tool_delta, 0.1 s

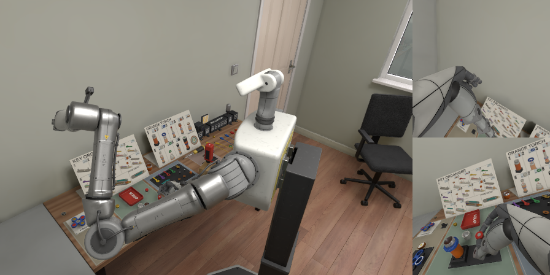R -196 1081 1089, -69 61 -39, -49 0 87, 6, tips 17 35 122, 19 66 123, 7 47 73, -11 44 66. L -422 503 867, 7 62 78, 100 -5 -6, 104, tips 9 10 133, 25 -112 135, 6 -113 135, -11 -113 131. Base. Camera 1152, 3 53 85, 100 -5 0

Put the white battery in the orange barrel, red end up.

R510499493500500500494t501510497i501491496m500500498r500501498 L500500500 B500500500
